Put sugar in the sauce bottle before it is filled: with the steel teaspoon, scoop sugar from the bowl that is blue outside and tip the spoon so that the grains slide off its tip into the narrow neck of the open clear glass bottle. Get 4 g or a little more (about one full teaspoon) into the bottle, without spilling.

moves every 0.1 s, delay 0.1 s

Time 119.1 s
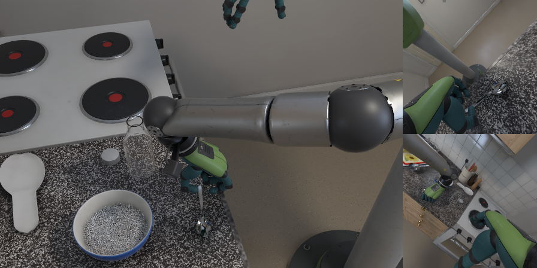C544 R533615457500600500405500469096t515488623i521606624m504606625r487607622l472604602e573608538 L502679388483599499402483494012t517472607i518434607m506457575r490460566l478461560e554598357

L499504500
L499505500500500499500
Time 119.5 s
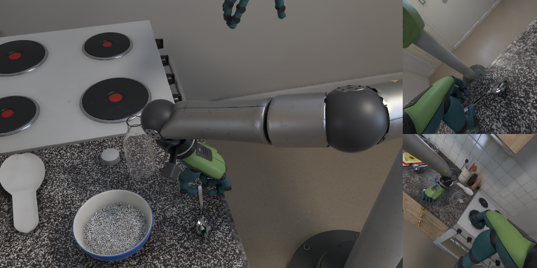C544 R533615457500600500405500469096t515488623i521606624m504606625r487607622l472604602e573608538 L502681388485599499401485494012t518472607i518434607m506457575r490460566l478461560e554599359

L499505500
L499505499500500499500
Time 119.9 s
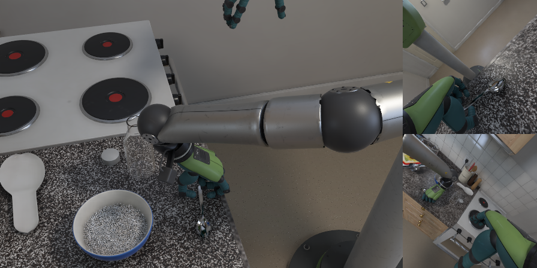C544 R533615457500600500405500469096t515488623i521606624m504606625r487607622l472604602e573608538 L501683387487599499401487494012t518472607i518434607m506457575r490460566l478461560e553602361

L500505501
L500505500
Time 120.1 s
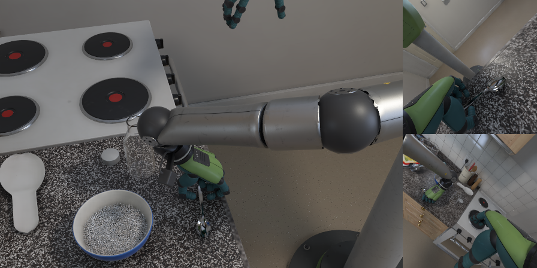C544 R533615457500600500405500469096t515488623i521606624m504606625r487607622l472604602e573608538 L501685388487599499401487494012t518472607i518434607m506457575r490460566l478461560e553603361

L500506500
L500506500
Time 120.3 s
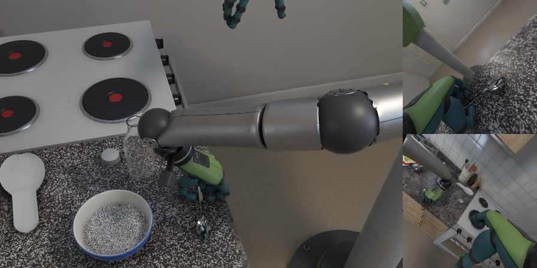C544 R533615457500600500405500469096t515488623i521606624m504606625r487607622l472604602e573608538 L501686388487599499401487494012t518472607i518435606m506457575r490460566l478461560e553603362

L500499500
L499499500i499499503
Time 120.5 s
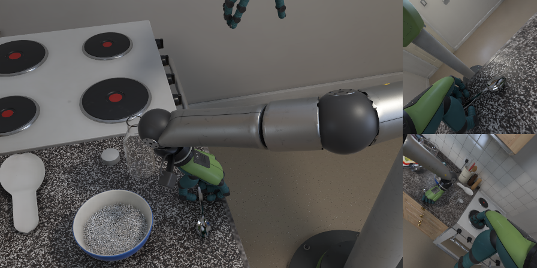C544 R533615457500600500405500469096t515488623i521606624m504606625r487607622l472604602e573608538 L501685388487599499401487494012t518472607i518435607m506457575r490460566l478461560e553603362

hold
Li500499501
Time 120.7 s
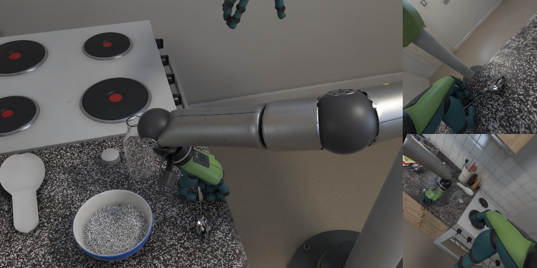C544 R533615457500600500405500469096t515488623i521606624m504606625r487607622l472604602e573608538 L501685388487599499401487494012t518472607i518435608m506457575r490460566l478461560e553603362

Li500499500
L500501500
Lt500495500i500505500
hold
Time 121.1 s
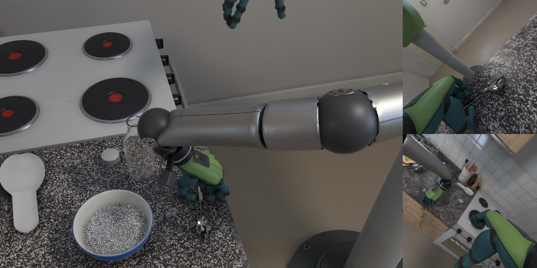C544 R533615457500600500405500469096t515488623i521606624m504606625r487607622l472604602e573608538 L501685388487599499401487494012t518472607i518434607m506457575r490460566l478461560e553603362

hold
Li501505500
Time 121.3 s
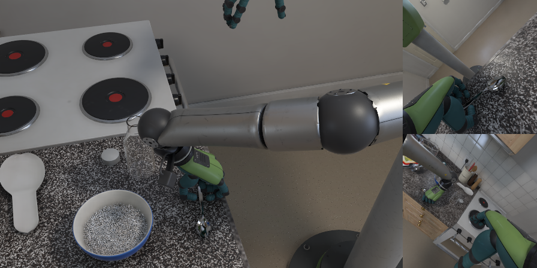C544 R533615457500600500405500469096t515488623i521606624m504606625r487607622l472604602e573608538 L501685388487599499401487494006t518468607i518438608m506457575r490460566l478461560e553603361

Lt500499500i501505500
Lt500498500
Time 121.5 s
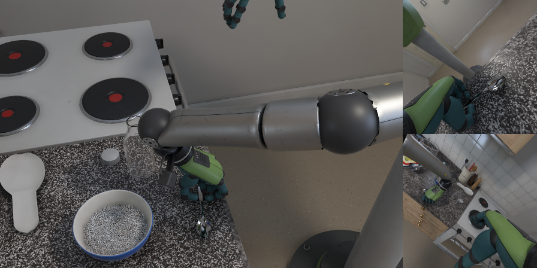C544 R533615457500600500405500469096t515488623i521606624m504606625r487607622l472604602e573608538 L501685388487599499401487494005t518467607i518439608m506457575r490460566l478461560e553603361

Lt500497500i500505500
Lt500497499i500505500
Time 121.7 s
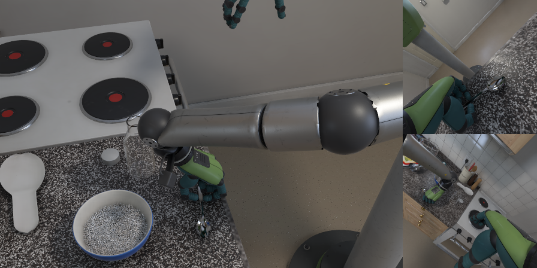C544 R533615457500600500405500469096t515488623i521606624m504606625r487607622l472604602e573608538 L501686388487599499401487494002t518466607i519443608m506457575r490460566l478461560e553603361

Lt500497500i500505500
Lt500497500
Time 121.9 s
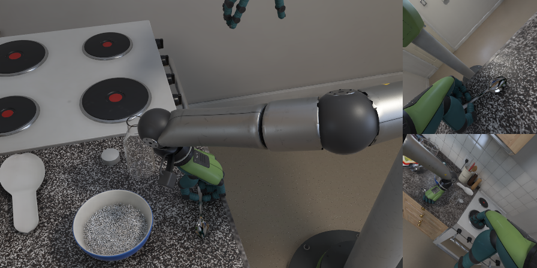C544 R533615457500600500405500469096t515488623i521606624m504606625r487607622l472604602e573608538 L501686388487599499401487494000t518465607i519445608m506457574r490460566l478461560e553603361

Lt500496497i501505497m500500499r500500499
Lt501488492i502511492m500500497r500500497l501500497
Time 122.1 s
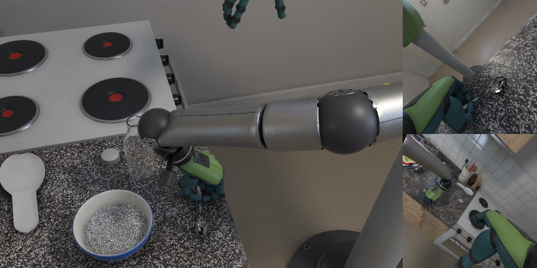C544 R533615457500600500405500469096t515488623i521606624m504606625r487607622l472604602e573608538 L501685388487599499401487494000t518464607i519446608m506457574r490460566l478461560e553603361

L500501500t503482487i504516487
L499501500i503515490m500500497r500500497
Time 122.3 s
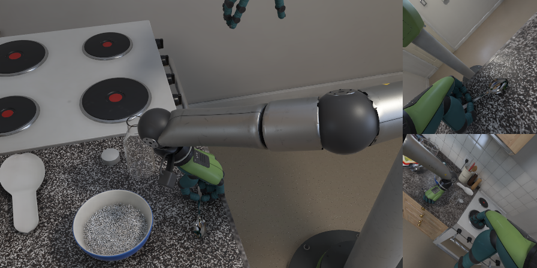C544 R533615457500600500405500469096t515488623i521606624m504606625r487607622l472604602e573608538 L501685388487599499401487494000t517464606i520448607m506457573r490460565l479461559e553603361

L499502500t503482489i502514492m500500497r500500497l501499497
Lm500500497
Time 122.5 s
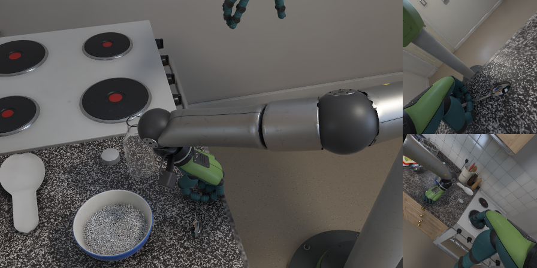C544 R533615457500600500405500469096t515488623i521606624m504606625r487607622l472604602e573608538 L501686388487599499401487494000t517462605i520449606m506457571r490460563l479461557e553604362

Li503514491m500500497r500500497
L500502500m500500497r500500497l500500498
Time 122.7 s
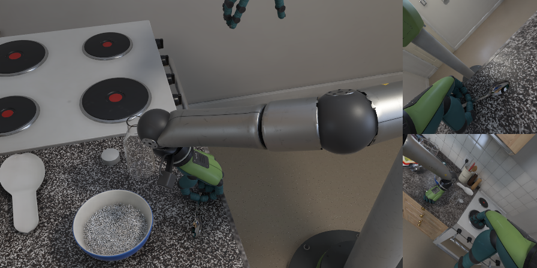C544 R533615457500600500405500469096t515488623i521606624m504606625r487607622l472604602e573608538 L501686388487599499401487494000t517462605i520450606m506457569r490460561l479460555e553604362

hold
Lm500500497r500499497l500500498
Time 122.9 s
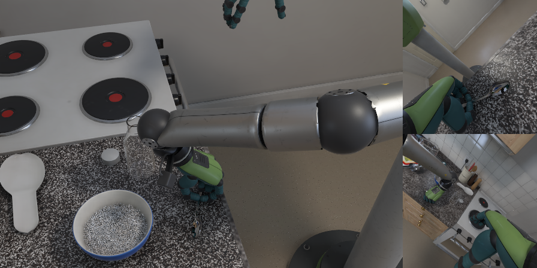C544 R533615457500600500405500469096t515488623i521606624m504606625r487607622l472604602e573608538 L501686387487599499401487494000t517462605i520450606m506457567r490460559l479460554e553604362

L500501500
hold
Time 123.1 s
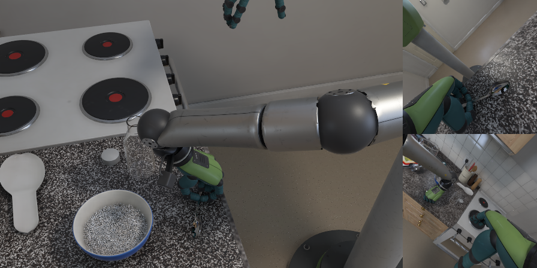C544 R533615457500600500405500469096t515488623i521606624m504606625r487607622l472604602e573608538 L501686387487599499401487494000t517462605i520450606m507456566r490460558l479460553e553604362

Lm500499498r500499499l500499499
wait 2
L500500500m500499499r499499499l500499499
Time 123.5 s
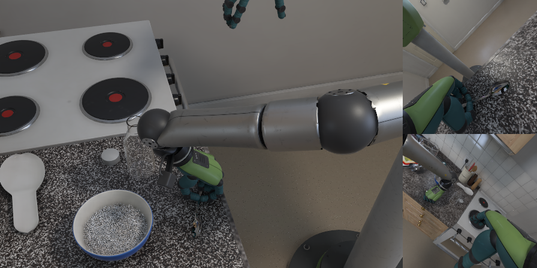C544 R533615457500600500405500469096t515488623i521606624m504606625r487607622l472604602e573608538 L501686387487599499401487494000t517462605i520450606m507455563r490459557l478459551e553604362

L500499500
L500496500
L500493500500500501500
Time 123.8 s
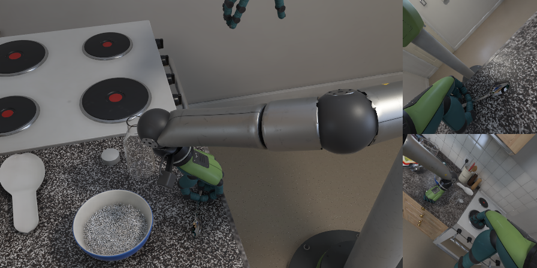C544 R533615457500600500405500469096t515488623i521606624m504606625r487607622l472604602e573608538 L501686387487599499401487494000t517462605i520450606m507455563r490458556l478458551e553604362

L499488500500500504500
L497485500499500508500
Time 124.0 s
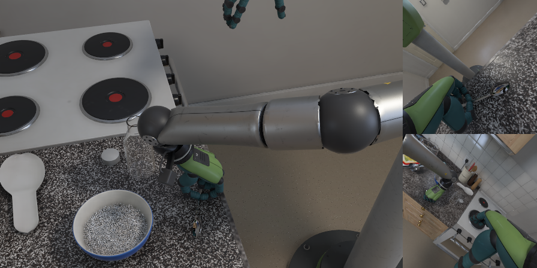C544 R533615457500600500405500469096t515488623i521606624m504606625r487607622l472604602e573608538 L501683388484599499401484494000t517462605i519450606m507455563r490458556l478458551e553601360

L495481500499500512500
L495478501499501514500
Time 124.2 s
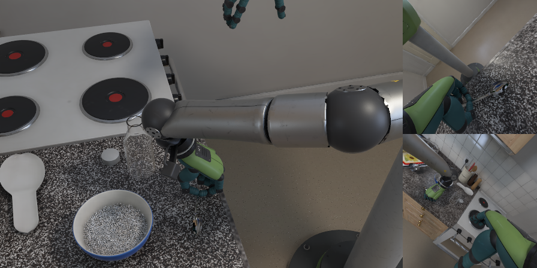C544 R533615457500600500405500469096t515488623i521606624m504606625r487607622l472604602e573608538 L500680388478598498403478494000t517462605i519450606m507455563r490458556l478458551e554599358

L494476501499501517500
L494475501499500518500
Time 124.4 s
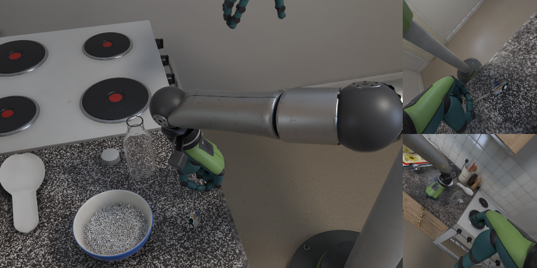C544 R533615457500600500405500469096t515488623i521606624m504606625r487607622l472604602e573608538 L498674388464593497407464495000t517462605i519450607m507455563r490458556l478458551e557591351

L494475501499500519500
L493476500499501519500
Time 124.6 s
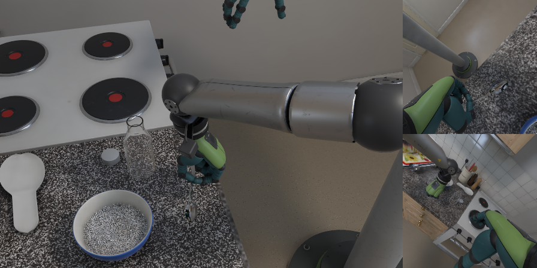C544 R533615457500600500405500469096t515488623i521606624m504606625r487607622l472604602e573608538 L496668388451587497413451496000t517462605i519450607m507455563r490458556l478458551e560586347

L492478500500501518500
L490479501502502517500
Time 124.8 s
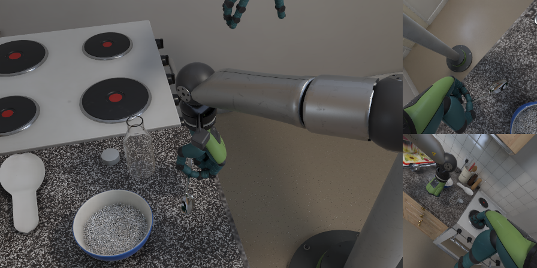C544 R533615457500600500405500469096t515488623i521606624m504606625r487607622l472604602e573608538 L493663388439579497421439496000t517462605i519450607m507455563r490458556l478458551e563583343

L487483502504503516500e512491486
L485486501507505515500e511496486
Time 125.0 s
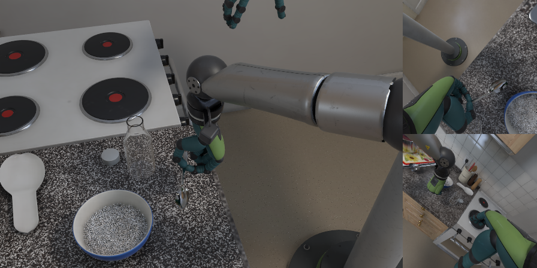C544 R533615457500600500405500469096t515488623i521606624m504606625r487607622l472604602e573608538 L490658389430571501429430496000t517462605i519450607m507455563r490458556l478458551e566581340

L482490501510506512500
L480493502512507510500
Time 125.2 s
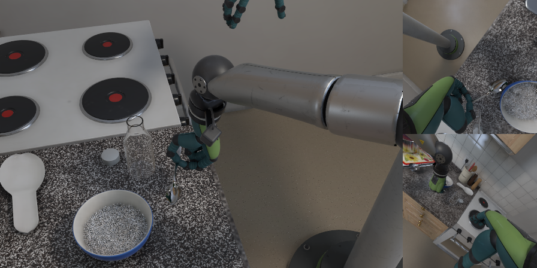C544 R533615457500600500405500469096t515488623i521606624m504606625r487607622l472604602e573608538 L488656389425566507434425495000t517462605i519450607m507455563r490458556l478458551e567581338

L478496502513508510500
L479496502514508509500
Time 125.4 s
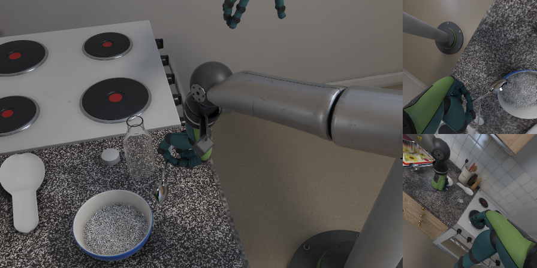C544 R533615457500600500405500469096t515488623i521606624m504606625r487607622l472604602e573608538 L481655390420557520441420490000t517462605i519450607m507455563r490458556l478458551e569585334

L479496502514507508500
L479496501514506507500
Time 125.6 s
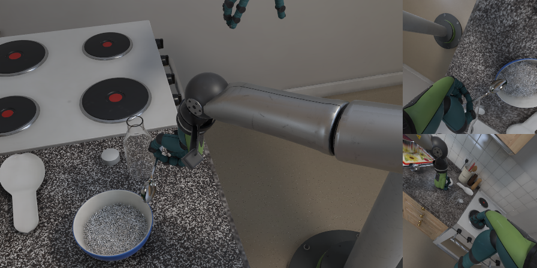C544 R533615457500600500405500469096t515488623i521606624m504606625r487607622l472604602e573608538 L477653391418550529445418484000t517462605i519450607m507455563r490458556l478458551e570589332

L482496501512505506500
L486497500510504505500t504483489i503514491r500499500
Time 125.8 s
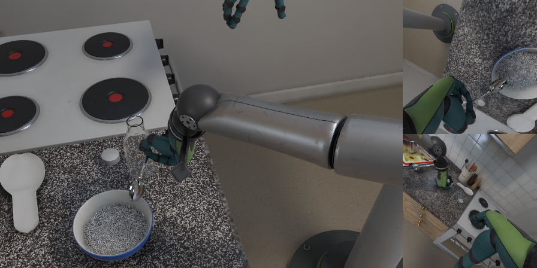C544 R533615457500600500405500469096t515488623i521606624m504606625r487607622l472604602e573608538 L473652392418545535447418480000t517462605i519450607m507455563r490458556l478458551e570591331

L491498501507503503500
L494499501504502502500
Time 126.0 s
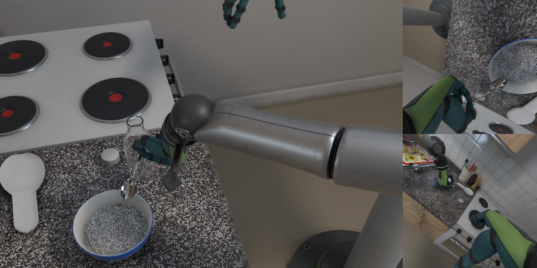C544 R533615457500600500405500469096t515488623i521606624m504606625r487607622l472604602e573608538 L471652392417539540449418476000t517462605i519450607m507455563r490458556l478458551e570594331

hold
hold
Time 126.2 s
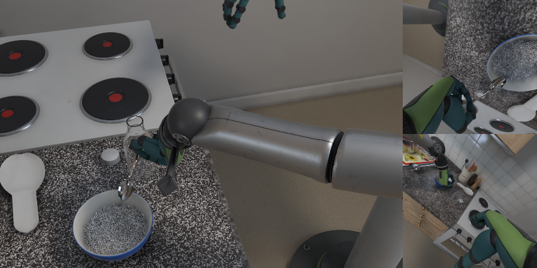C544 R533615457500600500405500469096t515488623i521606624m504606625r487607622l472604602e573608538 L470651392418538542449418474000t518462605i520450607m507455563r490457556l478458551e570595331

hold
L500500499502500499500
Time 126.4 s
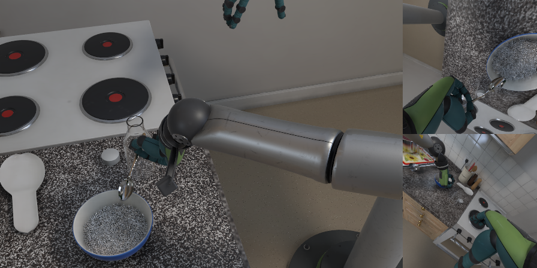C544 R533615457500600500405500469096t515488623i521606624m504606625r487607622l472604602e573608538 L470651392418538542449418474000t518462605i520450607m507455563r490457556l478458551e570596331

L500500499506500499500
L500502498510500498500
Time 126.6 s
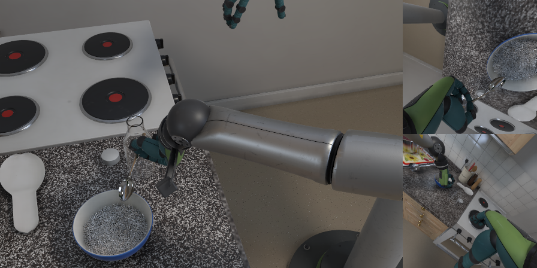C544 R533615457500600500405500469096t515488623i521606624m504606625r487607622l472604602e573608538 L470651392418537544449419471000t518462605i520450607m507455563r490457556l478458551e570597330

L499502497514500497500
L498502495516500496500
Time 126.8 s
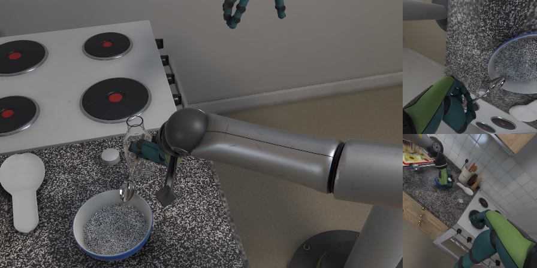C544 R533615457500600500405500469096t515488623i521606624m504606625r487607622l472604602e573608538 L470652392419534547447424463000t518462605i520450607m507455563r490457556l478458551e571600329

L498503494517499496500
L499504494518499496500
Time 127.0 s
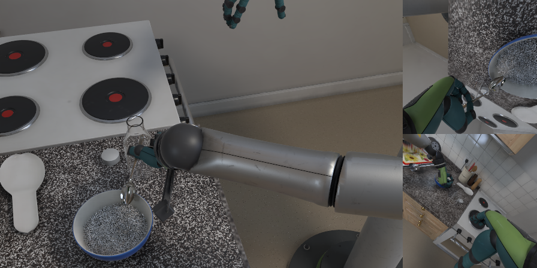C544 R533615457500600500405500469096t515488623i521606624m504606625r487607622l472604602e573608538 L469652391419532550445429456000t518462605i520450607m507455563r490457556l478458551e571602329

L498505493517499496500
L498507492514500497500
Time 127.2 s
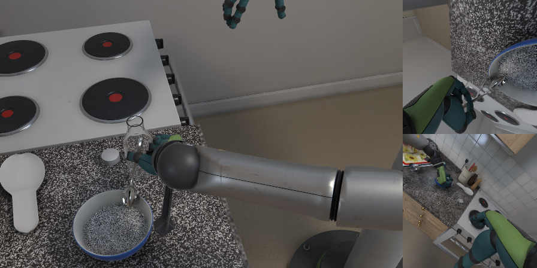C544 R533615457500600500405500469096t515488623i521606624m504606625r487607622l472604602e573608538 L469653390420527553443438446000t518462605i520450607m507455563r490457556l478458551e572606328

L498508493511500498500
L498511494
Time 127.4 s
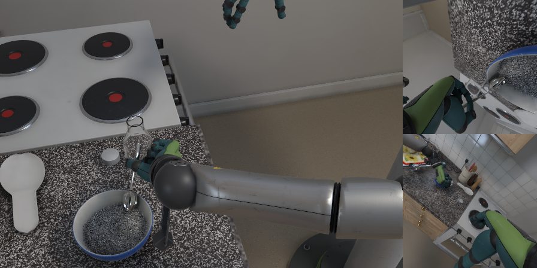C544 R533615457500600500405500469096t515488623i521606624m504606625r487607622l472604602e573608538 L468654388420524555442444441000t518462605i520450607m507455563r490457556l478458551e572610329

L498513494502500500500
L498513495499500501500
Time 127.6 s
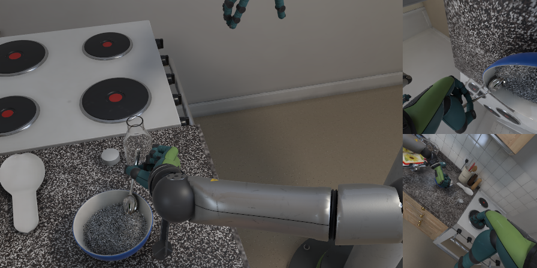C544 R533615457500600500405500469096t515488623i521606624m504606625r487607622l472604602e573608538 L468657387420523556442447439000t518462605i520450607m507455563r490457556l478458551e572613329

L498513495496500501500
L499513496493500502500
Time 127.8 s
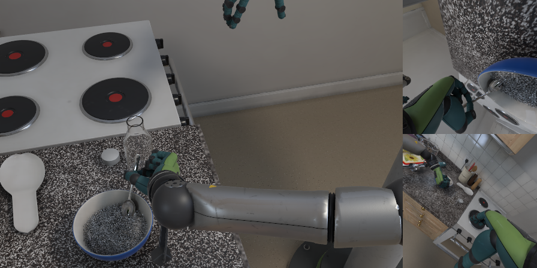C544 R533615457500600500405500469096t515488623i521606624m504606625r487607622l472604602e573608538 L467660386420523556442445439000t518462605i520450607m507455563r490457556l478458551e571615330

L499511496491500503500
L499508495490499503500
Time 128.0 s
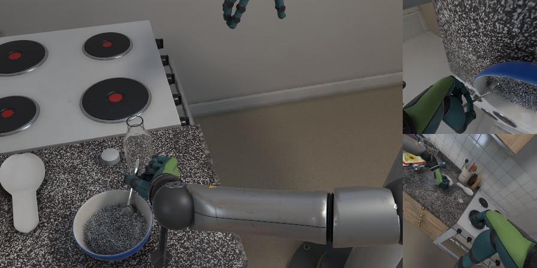C544 R533615457500600500405500469096t515488623i521606624m504606625r487607622l472604602e573608538 L467662385420524555443441443000t518462605i520450607m507455563r490457556l478458551e571615330

L499507496490499503500
L499505497489500503500
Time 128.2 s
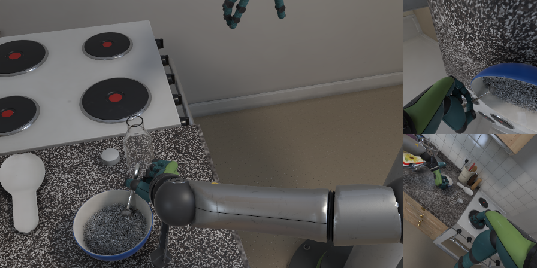C544 R533615457500600500405500469096t515488623i521606624m504606625r487607622l472604602e573608538 L467664383419527552445434448000t518462605i520450607m507455563r490457556l478458551e571613330

L500503499486500503500e498485500
L500502501484500504500e498481500
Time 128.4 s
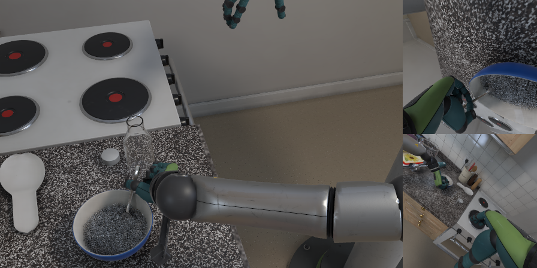C544 R533615457500600500405500469096t515488623i521606624m504606625r487607622l472604602e573608538 L467665383418530549447428455000t518462605i520450607m507455563r490457556l478458551e571610329

L501502503484500505500
L501503503483500505500
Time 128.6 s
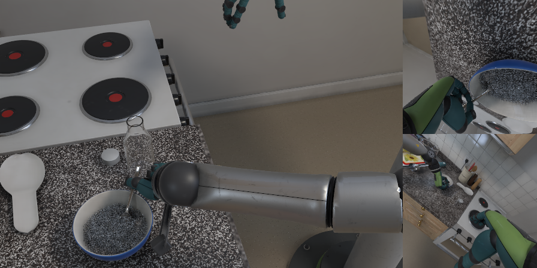C544 R533615457500600500405500469096t515488623i521606624m504606625r487607622l472604602e573608538 L467666383417532546449423462000t518462605i520450607m507455563r490457556l478458551e571608329

L501502503483500505500
L501502504483499505500
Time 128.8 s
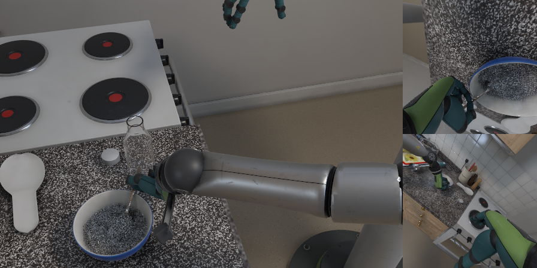C544 R533615457500600500405500469096t515488623i521606624m504606625r487607622l472604602e573608538 L467667384416535541453415475000t518462605i520450607m507455563r490457556l478458551e570603330

L501503504483499505500
L501503504483500505500
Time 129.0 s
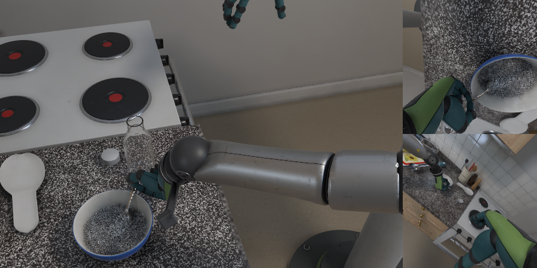C544 R533615457500600500405500469096t515488623i521606624m504606625r487607622l472604602e573608538 L467667385414536536457411486000t518462605i520450607m507455563r490457556l478458551e569599332

L501503503482500505500
L501502502482500505500
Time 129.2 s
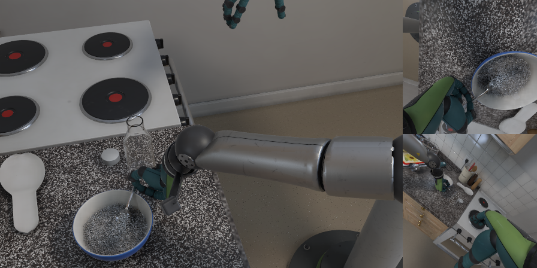C544 R533615457500600500405500469096t515488623i521606624m504606625r487607622l472604602e573608538 L467668385413537532461408498000t518462605i520450607m507455563r490457556l478458551e567595334

L500502500483500504500e493492511
L499501499485499504500e495500507
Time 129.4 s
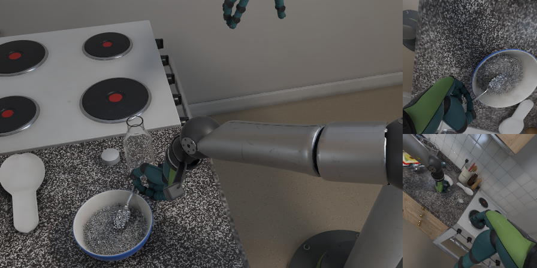C544 R533615458500600500405500469096t515488623i521606624m504606625r487607622l472604602e573608538 L467668385411538527464407510000t518462605i520450607m507455563r490457556l478458551e566593337

L500499499487499504500e496503505
L499496499490500503500
